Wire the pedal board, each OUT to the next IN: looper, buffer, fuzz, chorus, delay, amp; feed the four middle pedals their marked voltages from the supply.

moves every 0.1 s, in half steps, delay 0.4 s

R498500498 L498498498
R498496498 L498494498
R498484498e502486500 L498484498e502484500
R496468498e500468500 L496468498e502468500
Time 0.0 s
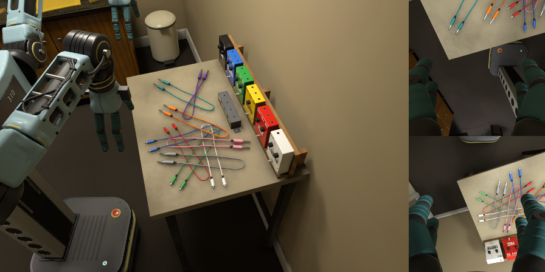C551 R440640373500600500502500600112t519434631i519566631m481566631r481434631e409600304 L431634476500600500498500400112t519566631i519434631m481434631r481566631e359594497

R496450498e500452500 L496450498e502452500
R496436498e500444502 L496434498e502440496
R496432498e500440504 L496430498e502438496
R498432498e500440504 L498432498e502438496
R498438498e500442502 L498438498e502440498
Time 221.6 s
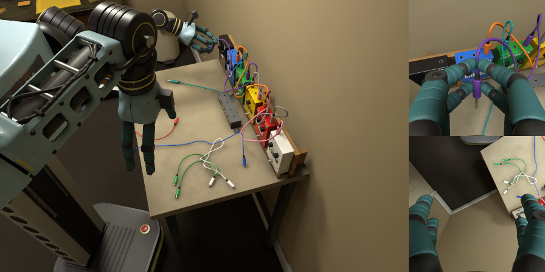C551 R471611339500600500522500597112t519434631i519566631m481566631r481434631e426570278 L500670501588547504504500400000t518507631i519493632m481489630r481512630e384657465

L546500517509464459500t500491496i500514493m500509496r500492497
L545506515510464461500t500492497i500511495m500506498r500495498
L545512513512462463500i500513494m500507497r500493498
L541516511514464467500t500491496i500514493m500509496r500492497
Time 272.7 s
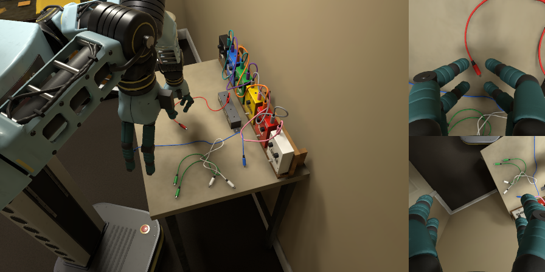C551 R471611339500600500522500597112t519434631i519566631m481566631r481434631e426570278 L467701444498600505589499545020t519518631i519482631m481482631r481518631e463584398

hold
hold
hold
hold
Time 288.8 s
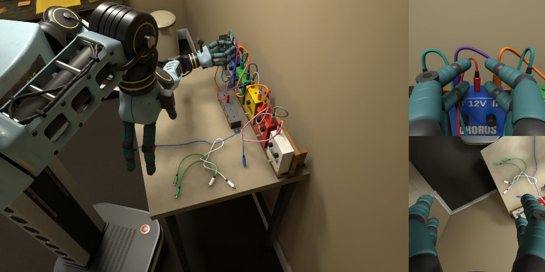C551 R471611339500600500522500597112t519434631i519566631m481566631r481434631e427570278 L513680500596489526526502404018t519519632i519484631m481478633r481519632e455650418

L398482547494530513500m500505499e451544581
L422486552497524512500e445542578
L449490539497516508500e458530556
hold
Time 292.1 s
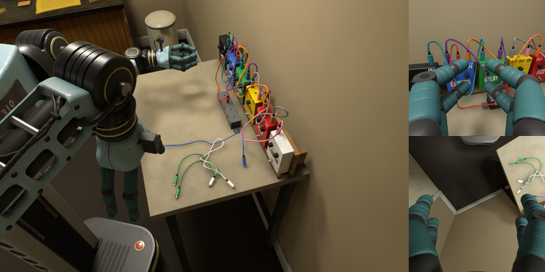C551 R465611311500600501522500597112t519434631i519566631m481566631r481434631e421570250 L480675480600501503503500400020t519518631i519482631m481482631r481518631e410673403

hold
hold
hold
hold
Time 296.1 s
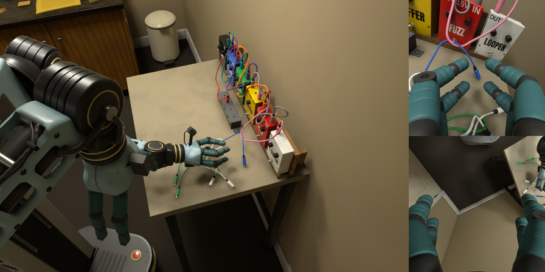C551 R464611308500600500522500597112t519434631i519566631m481566631r481434631e420570247 L507703393592529526536464414020t519518631i519482631m481482631r481518631e383673390

L526504517483454494500e572498484
L524502523487462492500
L514500520492474495500
hold
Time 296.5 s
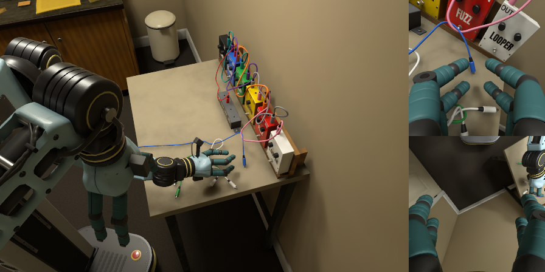C551 R464611308500600500522500597112t519434631i519566631m481566631r481434631e420570247 L510706388582536544556456430020t519518631i519482631m481482631r481518631e393673381

L500498504
hold
hold
hold
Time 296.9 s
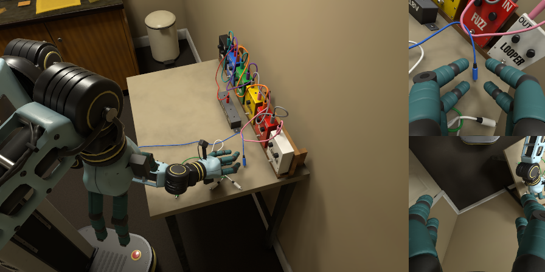C551 R464611308500600500522500597112t519434631i519566631m481566631r481434631e420570247 L514707391574537556567450445020t519518631i519482631m481482631r481518631e400673379

L513510511502500498500
L528522521504502498500
L537526528
L539524531
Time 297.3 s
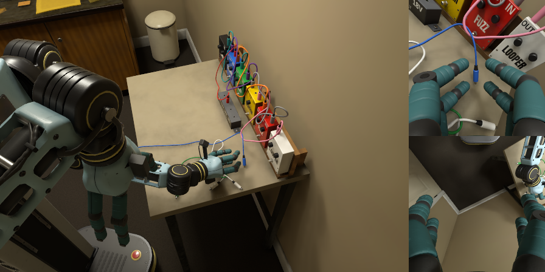C551 R464611308500600500522500597112t519434631i519566631m481566631r481434631e420570247 L514706391573537557568449446020t519518631i519482631m481482631r481518631e401673379

L531518526
L522512519
L513506511
hold
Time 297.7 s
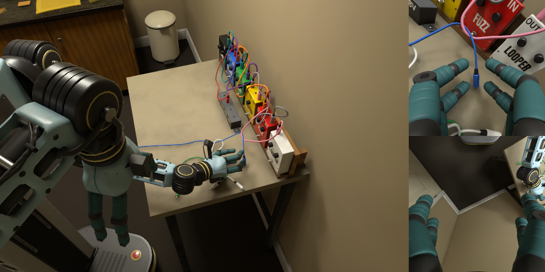C551 R464611308500600500522500597112t519434631i519566631m481566631r481434631e420570247 L519710395574535558567450445020t519518631i519482631m481482631r481518631e406673381

hold
Lt500495500i500505500m500505500r500495500
hold
Lt500495500i500505500m500505500r500494500
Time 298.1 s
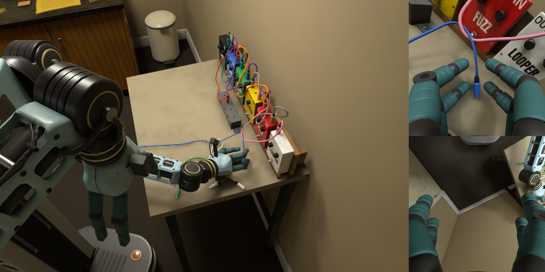C551 R464611308500600500522500597112t519434631i519566631m481566631r481434631e420570247 L522712398574535557567450445020t519518631i519482631m481482631r481518631e409672383

Lt500495500i500505500m500506500r500494500
Lt500495500i500505500m500505500r500494500
Lt500495500i500505500m500503500r500497500
Lt500495500i500505500m500500499r500500499
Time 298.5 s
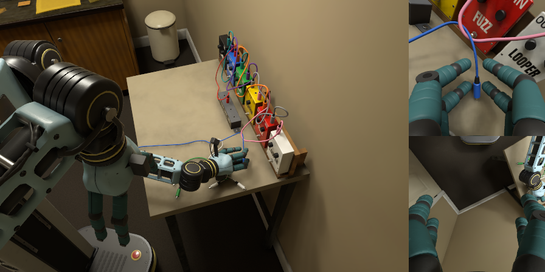C551 R464611308500600500522500597112t519434631i519566631m481566631r481434631e420570247 L522712398574536557567450445011t519514631i519486631m481486631r481514631e409672383

Lt500495500i500505500r500500499
Lt500495500i500505500
Lt500494500i500506500
Li500507500
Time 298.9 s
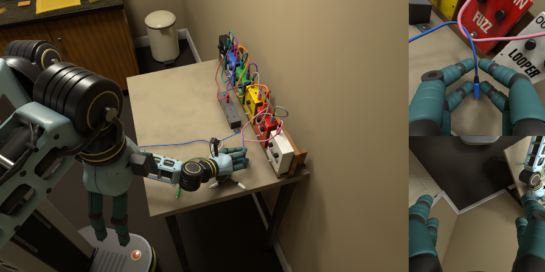C551 R464611308500600500522500597112t519434631i519566631m481566631r481434631e420570247 L522712398574536557567450445000t519508631i519492631m481488632r481512632e409672383

Lt500496498i500506497m500504499r500495498
Lt500491495i500514493m500512496r500488495
Lt500487493i500520489m500518493r500482492
Lt500486493i500521489m500518492r500482492
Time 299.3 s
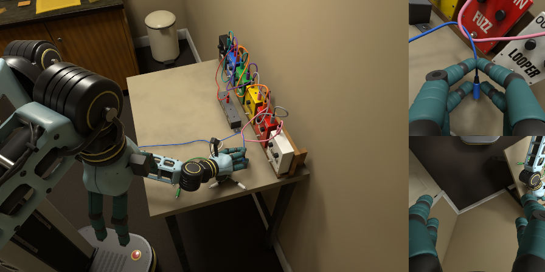C551 R464611308500600500522500597112t519434631i519566631m481566631r481434631e420570247 L522712398574536557567450445000t519505633i519493633m481487631r481512631e409672383

L498496502t500485492i500523487m500520490r500480490
L496480504504502498500t500483491i500525485m500522489r500477489
L493460505508504497500i500526485m500523488r500477488
L491438509519512496500
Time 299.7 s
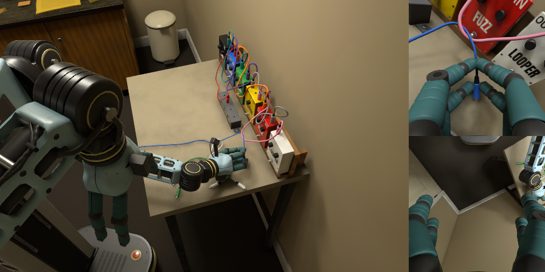C551 R464611308500600500522500597112t519434631i519566631m481566631r481434631e420570247 L522712398574536557567450445000t519504632i519494632m481489631r481510631e409672383

L491420511529518495500
L492408517537522494500r500477488
L496400522539522492500e471506547
L501396526541524493500
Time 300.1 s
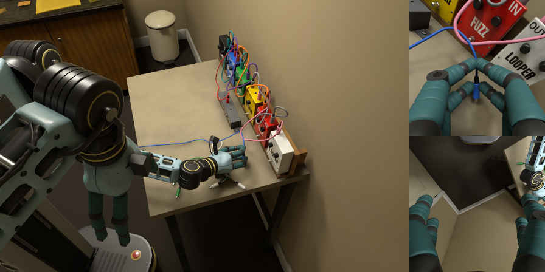C551 R464611308500600500522500597112t519434631i519566631m481566631r481434631e420570247 L522707398575533557565452441000t519504631i519494632m481489631r481510631e407673383

L506396533541524491500
L516396540541524491500
L525396549539524490500
L542404559539526490500
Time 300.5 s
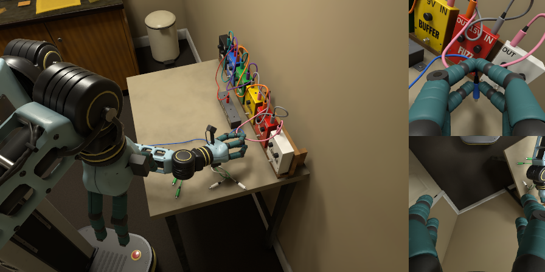C551 R464611308500600500522500597112t519434631i519566631m481566631r481434631e420570247 L521692401583519552556463426000t519504631i519494632m481489631r481510631e401674389

L559418567539526490500
L575446569537524490500
L583476566533522492500
L577502551527520495500
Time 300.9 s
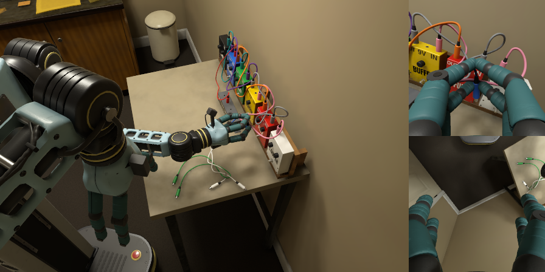C551 R464611308500600500522500597112t519434631i519566631m481566631r481434631e420570247 L525676408590505543543479412000t519504631i519494632m481489631r481510631e401674400

L560516535521516496500
L536518520
L517512510506506499500
hold
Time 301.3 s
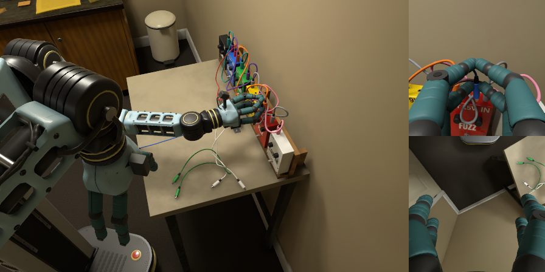C551 R464611308500600500522500597112t519434631i519566631m481566631r481434631e420570247 L538670418595494532531494405000t519504631i519494632m481489631r481510631e410670411

hold
hold
hold
L499506494502500500500t500481489i500530481m500527485r500473485
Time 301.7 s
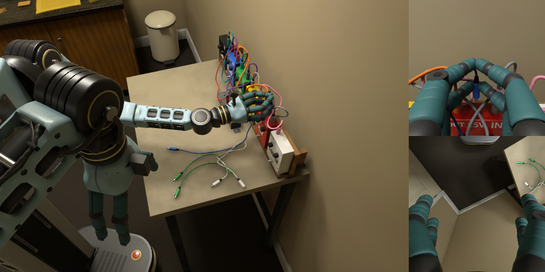C551 R464611308500600500522500597112t519434631i519566631m481566631r481434631e420570247 L543672421596491527527499404000t519504631i519494632m481489631r481510631e414668413

L497512488t500475484i500537473m500534477r500466477
L497520488t500475483i500538471m500535476r500465476
L499520492502500500500
L498516498
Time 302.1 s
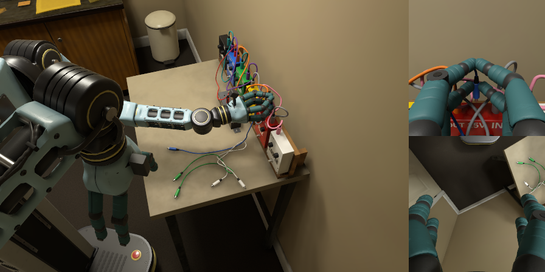C551 R464611308500600500522500597112t519434631i519566631m481566631r481434631e420570247 L543673421596491527527499404000t519504631i519494632m481489631r481509631e414668414

L498508502
L496504504
L496502504
L498504504
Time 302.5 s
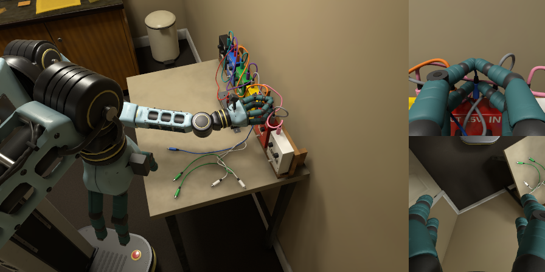C551 R464611308500600500522500597112t519434631i519566631m481566631r481434631e420570247 L543676420596491527527501404000t519503631i519494632m481489631r481509631e415668413

L498506502
L498512500
L498518498
L498524498
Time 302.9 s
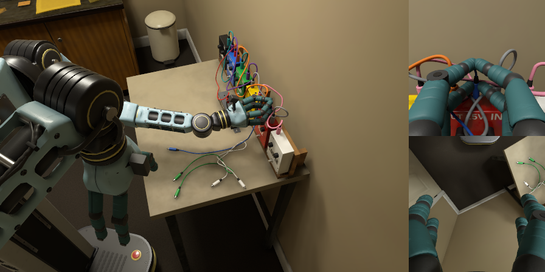C551 R464611308500600500522500597112t519434631i519566631m481566631r481434631e420570247 L543677420596491527527501404000t519503631i519494632m481489631r481509631e415668414

L500528500
Lm500536476
L500522500
hold
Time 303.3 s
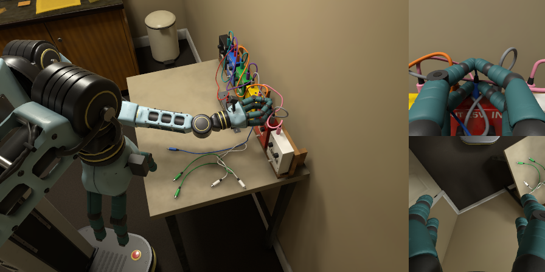C551 R464610308500600500522500597112t519434631i519566631m481566631r481434631e420570247 L542678420596490527527501404000t519503631i519494632m481489631r481509631e415668414

hold
hold
L500508500
L500502498
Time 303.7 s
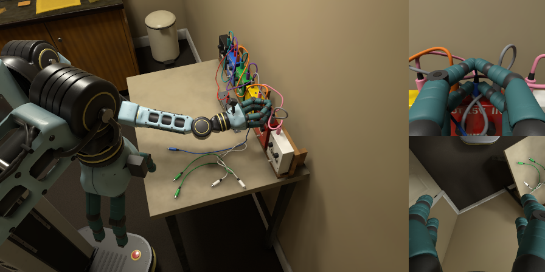C551 R464610308500600500522500597112t519434631i519566631m481566631r481434631e420570247 L542679420596490527527501404000t519503631i519494632m481489631r481509631e416667414

L500498498
L500496498
hold
hold
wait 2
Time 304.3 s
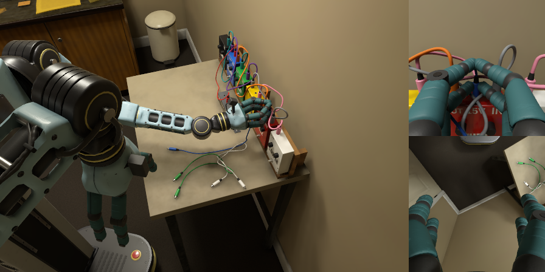C551 R464611308500600500522500597112t519434631i519566631m481566631r481434631e420570247 L542679420596491527527501404000t519503631i519494632m481489631r481509631e415668414

L498498500t500478486i500535475m500533479r500469479
Lt500491494i500519488m500519490r500482490
Lt500507499i500499497m500502498r500500499
Lt500512500i500491499m500495500r500507500
Lm500495500r500507500
Lr500507501
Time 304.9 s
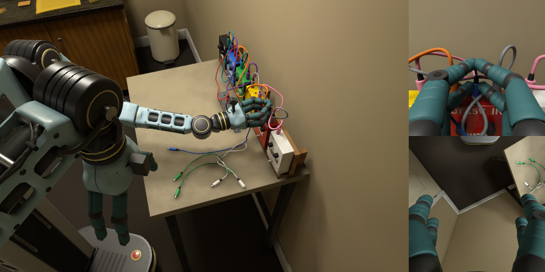C551 R464611308500600500522500597112t519434631i519566631m481566631r481434631e420570247 L542679420596491527527501404000t519503631i519494632m481489631r481509631e415668414

L498498500m500496501
Lr500505501
L494496499
L479488494500502500500
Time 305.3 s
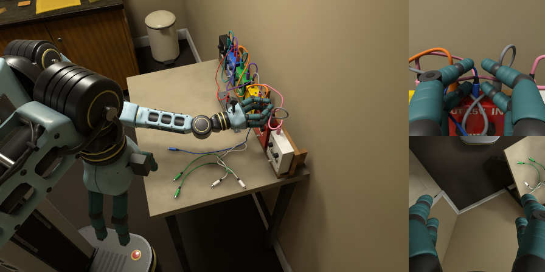C551 R464611308500600500522500597112t519434631i519566631m481566631r481434631e420570247 L542679420596491527527501404012t519515631i519486631m481485631r481514630e415668414

L461478490500508500500r500504501
L451474490500520502500m500499500
L448472494499532506500t500503500i500497500m500499500r500501500
L448474496499542508500e442472582
L448474496499548508500t500502500r500499500
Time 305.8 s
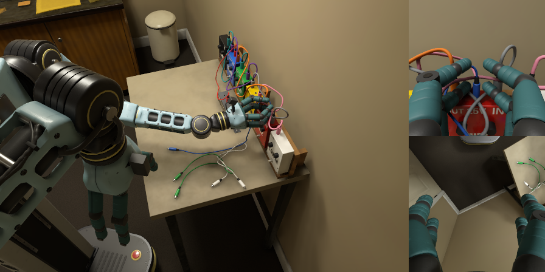C551 R464611308500600500522500597112t519434631i519566631m481566631r481434631e420570247 L541678420596491526526501403014t519515631i519485631m481483631r481517631e412669414

L444476494501550510500
L440478493501550512500
L433480490502550516500
L425482490504548519500
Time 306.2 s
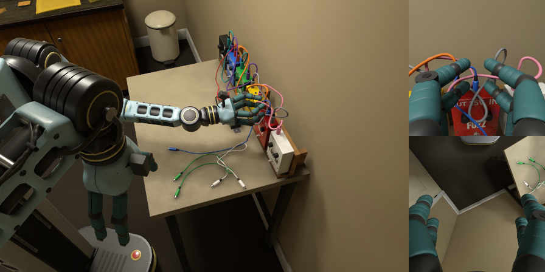C551 R464611308500600500522500597112t519434631i519566631m481566631r481434631e420570247 L533675419599495510510501400019t519518631i519483631m481482631r481519631e402666425

L409484484505546525500
L396488476507540531500
L387494467510528537500
L383500467513514542500e371526467
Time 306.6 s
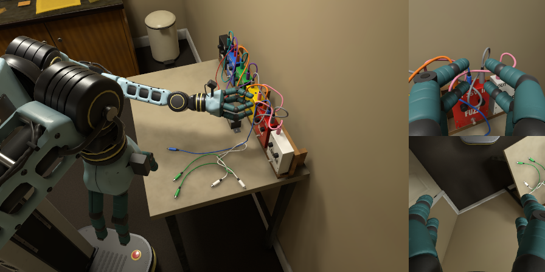C551 R464611308500600500522500597112t519434631i519566631m481566631r481434631e420570247 L524671418599501484484501401019t519518631i519482631m481482631r481518631e396648446

L386504473517502544500e351596415
L393510484517494544500e369604397
L406518492517488546500e407572411
L418524495517484546500e439544435
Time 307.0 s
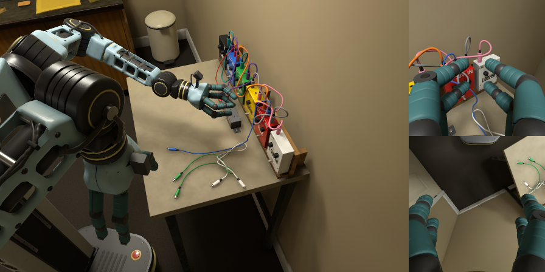C551 R464611308500600500522500597112t519434631i519566631m481566631r481434631e420570247 L508671415592519466465500406020t519518631i519482631m481482631r481518631e386632455

L426530498517484548500
L432534498517484548500
L436536499515486548500
L442538498515486548500
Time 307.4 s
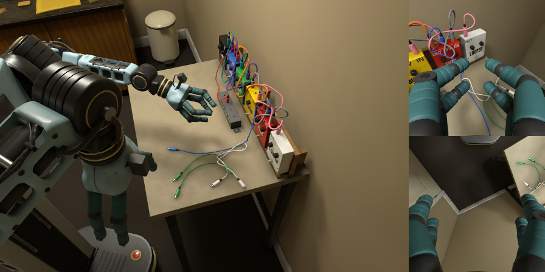C551 R464610308500600500522500597112t519434631i519566631m481566631r481434631e420570247 L491673412585544470467500406020t519518631i519482631m481482631r481518631e368645441

L448542496513488550500
L452546497513490550500
L458552497512492552500e553496532
L462554498512494552500e562496535
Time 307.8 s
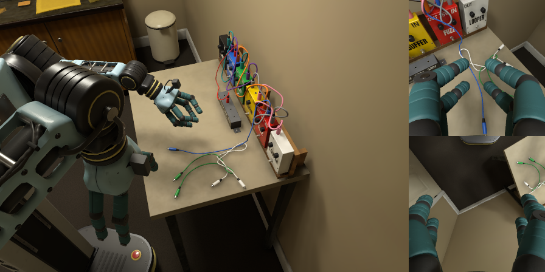C551 R464611308500600500522500597112t519434631i519566631m481566631r481434631e420570247 L480679411572566481474500403020t519518631i519482631m481482631r481518631e366647438

L468558496510496551500e572494536
L472560497511498549500
L478562498511498549500
L484564498511498549500
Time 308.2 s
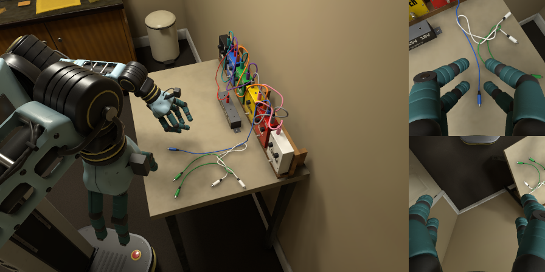C551 R464611308500600500522500597112t519434631i519566631m481566631r481434631e420570247 L473687411553584489479500402020t519518631i519482631m481482631r481518631e373647442

L490562499511498549500
L494558499509500545500
L496540500507500531500
hold
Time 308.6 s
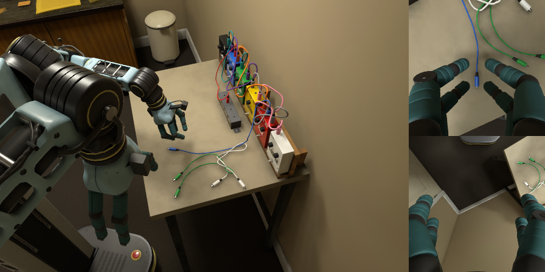C551 R464611308500600500522500597112t519434631i519566631m481566631r481434631e420570247 L468698410528596494480500402020t519518631i519482631m481482631r481518631e385647446

hold
L498500500502500502500
hold
hold
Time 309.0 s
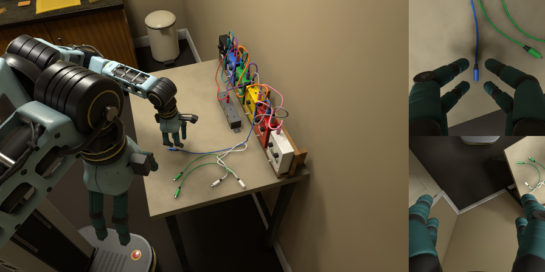C551 R465611308500600500522500597112t519434631i519566631m481566631r481434631e420570247 L467707410506600499481500402020t519518631i519482631m481482631r481518631e396648446

hold
L498518500498498500500
L498536502
L498550502
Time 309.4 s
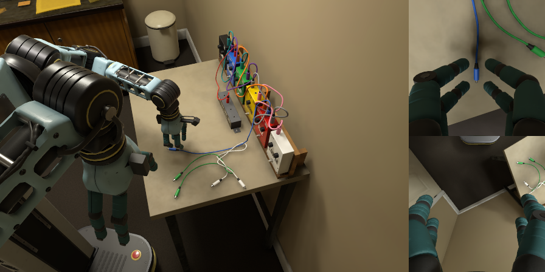C551 R464611308500600500522500597112t519434631i519566631m481566631r481434631e420570247 L467707411504600500481501402020t519518631i519482631m481482631r481518631e397648446

L498552500500498500500
L498546498
L498534498
hold
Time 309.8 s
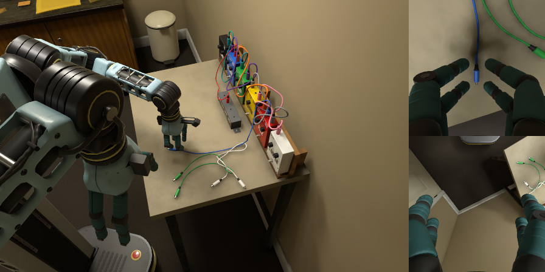C551 R464611308500600500522500597112t519434631i519566631m481566631r481434631e420570247 L467710411504600499481500402020t519518631i519482631m481482631r481518631e397649445

L496508500
hold
Lt500495500i500505500m500506500r500494500
hold
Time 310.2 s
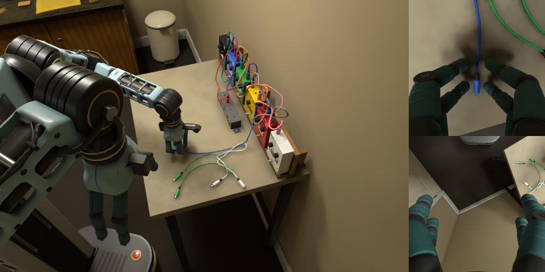C551 R464611308500600500522500597112t519434631i519566631m481566631r481434631e420570247 L467718411504600499482500402020t519518631i519482631m481482631r481518631e397651444

Lt500495500i500505500r500494500
Lt500495500i500505500m500506500r500494500
Lt500495500i500505500m500506500r500494500
Lt500495500i500505500m500506500r500494500
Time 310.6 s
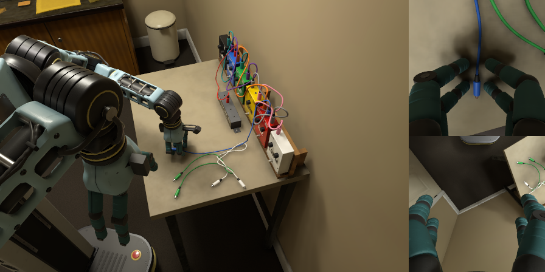C551 R464611308500600500522500597112t519434631i519566631m481566631r481434631e420570247 L467718411504600499482500402015t519516631i519484631m481484631r481516631e396651444

Lt500495500i500506500m500501499r500499499
Lt500495500i500505500
Lt500498499i500504498m500508497r500492497
Lt500495497i500508495m500514495r500487495
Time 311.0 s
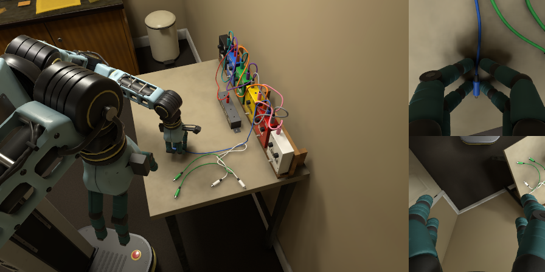C551 R464611308500600500522500597112t519434631i519566631m481566631r481434631e420570247 L467718411504600499482500402003t519510631i519490631m481488632r481511632e397651444

hold
Lr500487496
Li500508497
hold
